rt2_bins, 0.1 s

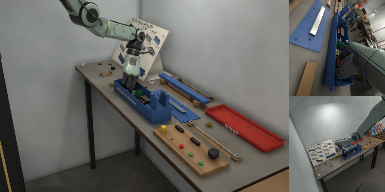R 525 59 26, -15 21 -97, -52 -85 -10, 7, tips 20 38 149, 21 75 150, 8 52 89, -13 48 79. Base. Camera -225 -1154 671, 51 74 -43, 83 -56 2

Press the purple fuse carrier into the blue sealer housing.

0 128 128 128 129 128 125 255 128 130 127 128 126 128 128 128 128 128 128 128 128 128 128
